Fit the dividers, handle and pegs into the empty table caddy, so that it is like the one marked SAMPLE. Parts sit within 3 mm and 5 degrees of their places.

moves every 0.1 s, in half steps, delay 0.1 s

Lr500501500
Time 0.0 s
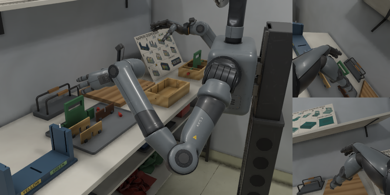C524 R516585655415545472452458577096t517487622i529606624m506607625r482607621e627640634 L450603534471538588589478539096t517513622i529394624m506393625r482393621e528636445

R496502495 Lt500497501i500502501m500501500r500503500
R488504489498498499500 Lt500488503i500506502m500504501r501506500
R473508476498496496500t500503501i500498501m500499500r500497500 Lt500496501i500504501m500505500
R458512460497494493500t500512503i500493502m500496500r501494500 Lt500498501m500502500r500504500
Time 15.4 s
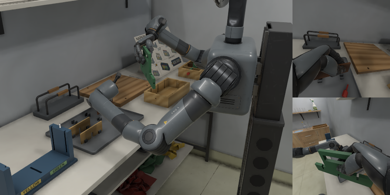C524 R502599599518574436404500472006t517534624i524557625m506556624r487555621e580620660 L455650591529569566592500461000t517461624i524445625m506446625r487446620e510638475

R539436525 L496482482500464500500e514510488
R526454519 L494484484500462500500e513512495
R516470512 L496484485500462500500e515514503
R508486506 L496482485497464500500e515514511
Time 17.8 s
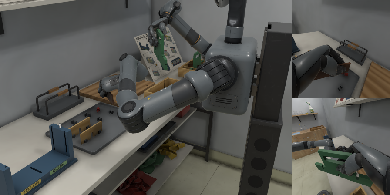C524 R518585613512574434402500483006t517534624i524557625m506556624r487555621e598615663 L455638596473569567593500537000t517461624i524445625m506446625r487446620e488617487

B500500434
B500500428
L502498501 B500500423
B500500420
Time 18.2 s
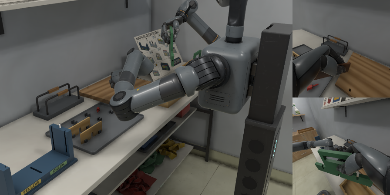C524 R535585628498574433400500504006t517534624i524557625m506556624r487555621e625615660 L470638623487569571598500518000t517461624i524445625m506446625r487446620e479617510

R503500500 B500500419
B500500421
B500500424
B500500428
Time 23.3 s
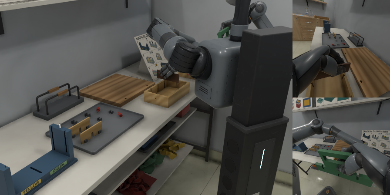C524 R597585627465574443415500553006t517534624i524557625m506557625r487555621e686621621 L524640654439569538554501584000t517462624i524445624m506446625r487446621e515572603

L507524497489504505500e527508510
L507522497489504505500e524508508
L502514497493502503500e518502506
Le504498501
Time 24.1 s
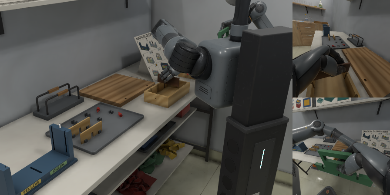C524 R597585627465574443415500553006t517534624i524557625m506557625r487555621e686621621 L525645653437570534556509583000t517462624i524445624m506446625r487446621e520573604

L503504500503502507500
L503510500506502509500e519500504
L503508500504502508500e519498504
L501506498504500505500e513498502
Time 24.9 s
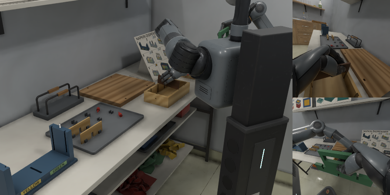C524 R597585627465574443415500553006t517534624i524557625m506557625r487555621e686621621 L525648653433564539557510582000t517462624i524445624m506446625r487446621e524573605

hold
hold
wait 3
L503500500
L504500498500502497500
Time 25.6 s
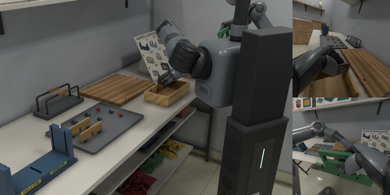C524 R597585627465574443415500553006t517534624i524557625m506557625r487555621e686621621 L525648653432563539557510582000t517462624i524445624m506446625r487446621e525573605

L502502497498502496500
L500504497496498495500
L498506499496496495500
L498508499497498493500
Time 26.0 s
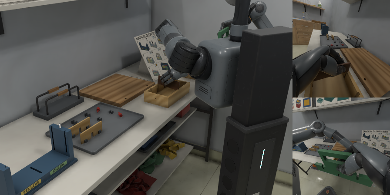C524 R597585627465574443415500553006t517534624i524557625m506557625r487555621e686621621 L525649653434565538557510582000t517462624i524445624m506446625r487446621e524574605

L498508499
L500508500498500496500
L500510500
L499510502497502498500
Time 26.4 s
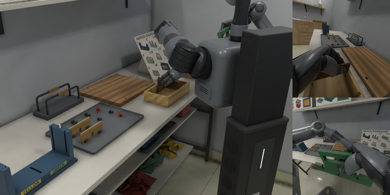C524 R597585627465574443415500553006t517534624i524557625m506557625r487555621e686621621 L525651653436568536556509582000t517462624i524445624m506446625r487446621e523575605

L500510500
L500510500
L500510500501500498500
L500510500
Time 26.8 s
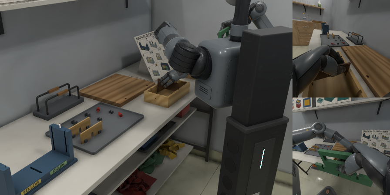C524 R597585627465574443415500553006t517534624i524557625m506557625r487555621e686621621 L525653653437569536557510581000t517462624i524445624m506446625r487446621e523576605

L500510500
L500510500
L500510500
L500510500
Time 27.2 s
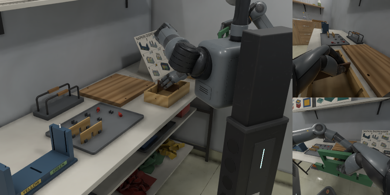C524 R597585627465574443415500553006t517534624i524557625m506557625r487555621e686621621 L525656653437569536557509581000t517461624i524445624m506446625r487446621e524578606

L500510500
L500510500
L500512500t503474488m500510495r500503499
L500512500
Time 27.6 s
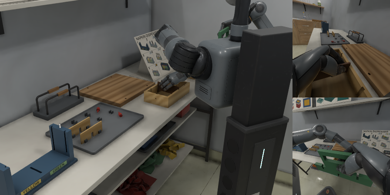C524 R597585627465574443415500553006t517534624i524557625m506557625r487555621e686621621 L525658653437569536557509581000t517461624i524445624m506446625r487446621e524579606

L500512500
L500512500
L500512500
L500510500
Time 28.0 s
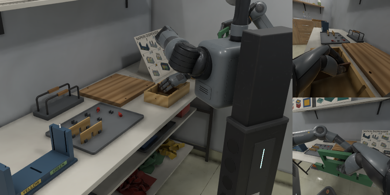C524 R597585627465574443415500553006t517534624i524557625m506557625r487555621e686621621 L525661653437569536557509581000t517462624i524445624m506446625r487447621e525581606

L503508500
hold
L500500500
L500500500
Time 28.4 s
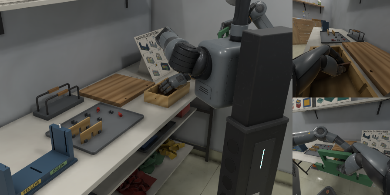C524 R597585627465574443415500553006t517534624i524557625m506557625r487555621e686621621 L525662653437569536557509581000t517462623i524445624m506446625r487447621e525582606

hold
Lt501486495i499509496m500505498r500501499
L500498500t500501500i500501500m500501500r500501500
Li500499500m500499500r500499500
Lt500501500i500498500m500498500r500498500
Lt500501500i500498500m500498500r500497500
Lt500502500i500498500m500497500r500497500
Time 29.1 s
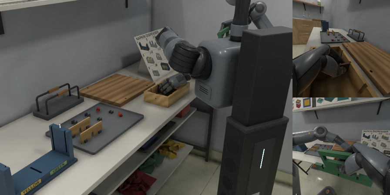C524 R597585627465574443415500553006t517534624i524557625m506557625r487555621e686621621 L525662653437569536557509581005t517464624i524442625m506444626r487445621e525582606

Lt500508500i501491500m500490499r499491500
Lt500508500i501491500r499491500
Li501494500r499492500
Rt504528488m500495498r500496498
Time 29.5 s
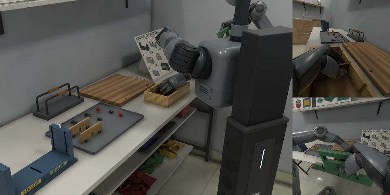C524 R597585627465574443415500553006t517534624i524557625m506557625r487555621e686621621 L525662653437569536557509581021t517472624i525434625m506434625r486436621e525582606

L501498498
L504492498
L505482496
L509468494
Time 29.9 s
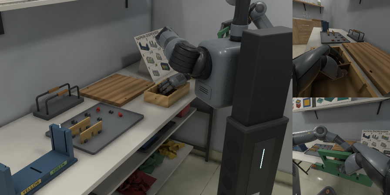C524 R597585627465574443415500553006t517534624i524557625m506557625r487556621e686621621 L525660653437569536557509581022t517472624i525434625m506434625r486434621e525580606

L513456492
L513448489
R497500500 L507444487500502500500e499448494
R490506503 L488446489502508501500e501428488
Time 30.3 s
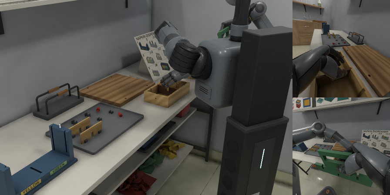C524 R597585627465574443415501553006t517534624i524557625m506557625r487556621e686621621 L528649651438569537558509581022t517472624i525434625m506434625r486434621e523571605

R478514506 L465452490503514500500e490420480
R458526514 L440458491503520500500e465424470
R440536521 L419460493506524499500e445430460
R427546526500500503500 L409462493506526499500
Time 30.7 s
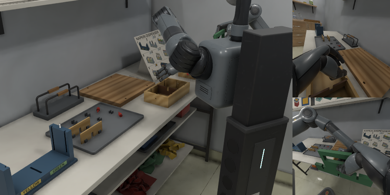C524 R589591630465574443415501553006t517534624i524557625m506557625r487556621e683621623 L516639650444568548569507572022t517472624i525434625m506434625r486434621e517555599

R419552528 L407464492504528498500e426446442
R419554528 L409464493504528498500e425452434
R417552529 L407462495506528499500
R417552529500500503500 L407462495506528499500
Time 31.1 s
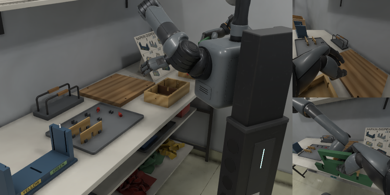C524 R571603637464574443415500553006t517534624i524557625m506557625r487556621e676623629 L496631649457566561583503555022t517472624i525434625m506434625r486434621e501543584

R417554529 L410464495506528499500
R417554529 L421468493504524498500e430490413
R417554529500502503500 L436474493504520498500e437502420
R416554531 L454482496503514500500e458506442
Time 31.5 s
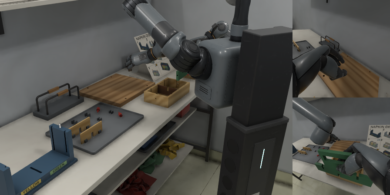C524 R554616644464574443415500553006t517534624i524557625m506557625r487556621e664626634 L479625648470565570592500539022t517472624i525434625m506434625r486434621e487540566

R419554530 L473488500503508500500e476506465
R425552530 L490496500
R435550525e444520502
R451542517e459520495
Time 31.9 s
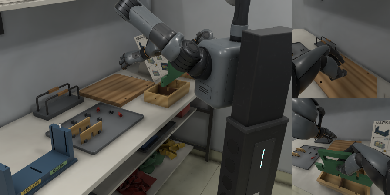C524 R538628651464574443416500554006t517534624i524557625m506557625r487556621e651630636 L476623648473564572594500535022t517472624i525434625m506434625r486434621e483541561

R469534509500500503500e476514495
R485522504
R496512502
hold
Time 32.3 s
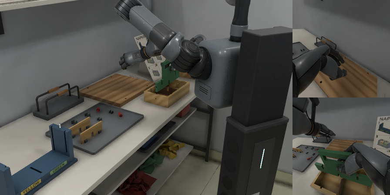C524 R533634652463573443415499553006t517534624i524557625m506557625r487556621e647632636 L476623648473564572594500535022t517472624i525434625m506434625r486434621e484541562

R500500500500502500500
hold
R501498498
hold
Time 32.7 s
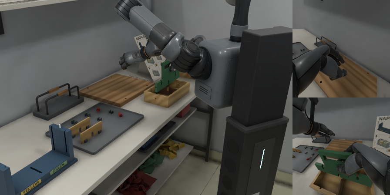C524 R533634652462573444416499554006t517534624i524557625m506557625r487556621e648632636 L476623648473564572594500535022t517472624i525434625m506434625r486434621e484541562

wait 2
R502502501
R504504505500498503500
R504506508
R506506509500498503500
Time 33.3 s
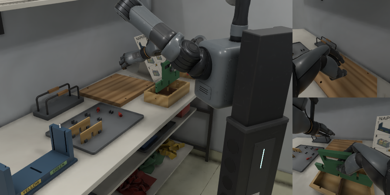C524 R534634653462573443416498553006t517534624i524557625m506557625r487556621e648632635 L476623648473564572594500535022t517472624i525434625m506434625r486434621e484541562

R506506509500496503500
R504506508
R502504504499498502500
R502504501
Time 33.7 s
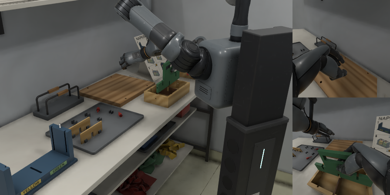C524 R535636655462573443415496552006t517534624i524557625m506557625r487556621e648633634 L476623648473564572594500535022t517472624i525434625m506434625r486434621e484541562

R500506497502500501500
R498506496503502500500
R498506496
R497504498501500498500
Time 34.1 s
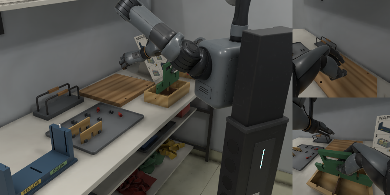C524 R535637654462573444415496552006t517534624i524557625m506557625r487556621e648634634 L476623648473564572594500535022t517472624i525434625m506434625r486434621e484541562

R498504499501500498500
hold
hold
hold
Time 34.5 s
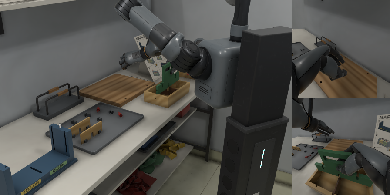C524 R534638654462574444415496552006t517534624i524557625m506557625r487556621e648634634 L476623648473564572594500535022t517472624i525434625m506434625r486434621e484541562

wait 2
R500500497
R498500496499500502500
R498502499
R500504503496500502500t503527488i498481491r500497499
R500506503496498502500
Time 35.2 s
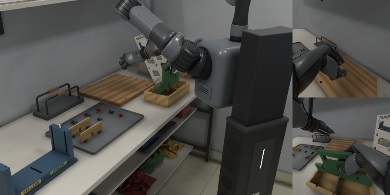C524 R534639654462573444415496552006t517534624i524557625m506557625r487556621e648634634 L476623648473564572594500535022t517472624i525434625m506434625r486434621e484541562

R500506500
R501508498499500502500e508494503
R503508500e514486508
R502504501497500500500
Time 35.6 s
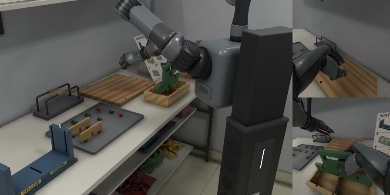C524 R534640655461572442415496552006t517534623i524557625m506557625r487556621e650633634 L476623648473564572594500535022t517472624i525434625m506434625r486434621e484541562

R500502500
hold
hold
hold
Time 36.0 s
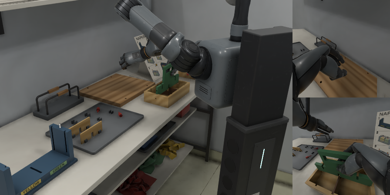C524 R535641655461571442415496552006t517534623i524557625m506557625r487556621e650633634 L476623648473564572594500535022t517472624i525434625m506434625r486434621e484541562

hold
R501502498e508492506
Re510488507
hold
hold
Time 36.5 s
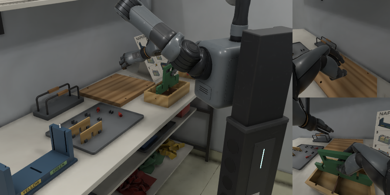C524 R535641655461571442415496552006t517534623i524557625m506557625r487556621e651631635 L476623648473564572594500535022t517472624i525434625m506434625r486434621e484541562

hold
hold
R500500500e494512491
R500502500500502500500e496512492
Re504498501
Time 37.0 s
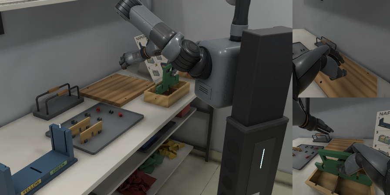C524 R535642655461571442415496553006t517534623i524557625m506557625r487556621e650633634 L476623648473564572594500535022t517472624i525434625m506434625r486434621e484541562

hold
hold
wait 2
R499496502498500499500
R500494503
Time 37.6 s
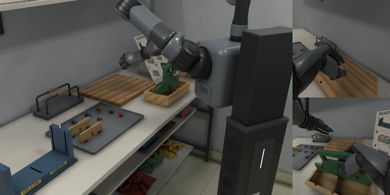C524 R535642655461571442415496553006t517534623i524557625m506557625r487556621e651632635 L476623648473564572594500535022t517472624i525434625m506434625r486434621e484541562

R499498502498500499500
R500506500
R500510500
R502510501e497514490
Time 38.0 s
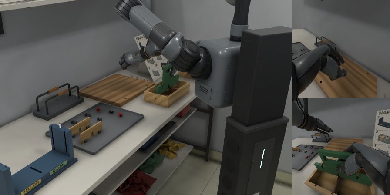C524 R535642655461571441415497553006t517534623i524557625m506557625r487556621e650632635 L476623648473564572594500535022t517472624i525434625m506434625r486434621e484541562

Re494514491
hold
hold
hold
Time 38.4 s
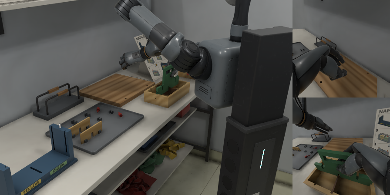C524 R535643655461571441415497553006t517534623i524557625m506557625r487556621e650634633 L476623648473564572594500535022t517472624i525434625m506434625r486434621e484541562

R500500500
R500502500
R501504498500502500500
R503504500
R502502501
Rt503527489i499482492r500495498
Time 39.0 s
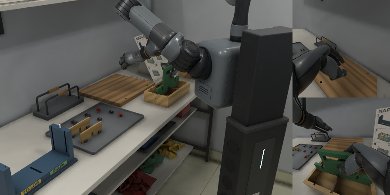C524 R535644655461571442416497554006t517534623i524557625m506557625r487556621e650634633 L476623648473564572594500535022t517472624i525434625m506434625r486434621e484541562

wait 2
R502500501
R502502501
R502504501
hold
